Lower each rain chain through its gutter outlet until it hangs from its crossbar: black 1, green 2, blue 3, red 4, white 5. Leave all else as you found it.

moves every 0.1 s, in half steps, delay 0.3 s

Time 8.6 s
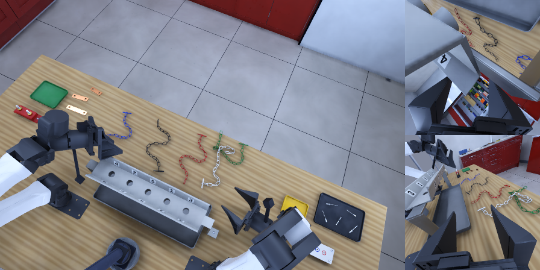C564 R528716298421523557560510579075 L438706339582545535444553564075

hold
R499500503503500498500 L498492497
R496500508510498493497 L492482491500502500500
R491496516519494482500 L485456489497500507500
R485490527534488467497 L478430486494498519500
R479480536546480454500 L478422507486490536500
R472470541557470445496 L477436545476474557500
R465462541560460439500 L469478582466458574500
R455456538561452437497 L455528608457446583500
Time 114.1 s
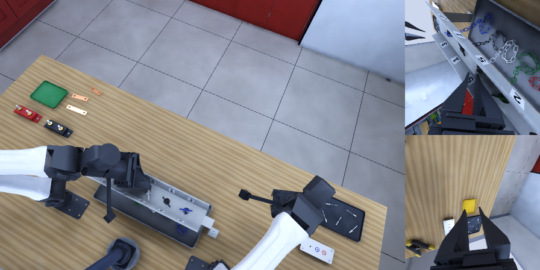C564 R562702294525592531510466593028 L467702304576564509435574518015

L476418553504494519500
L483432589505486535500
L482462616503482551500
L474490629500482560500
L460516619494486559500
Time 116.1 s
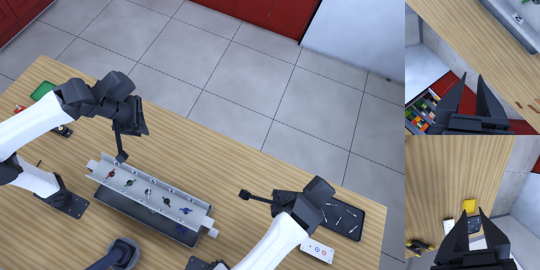C564 R562702294525592531510466593028 L462686341546586523411546503026

hold
hold
hold
hold
hold
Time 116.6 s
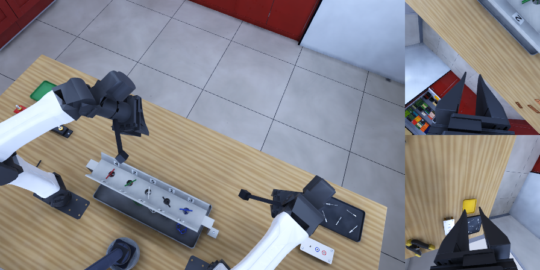C564 R562702294525592531510466593028 L462686341546586523411546503026

done
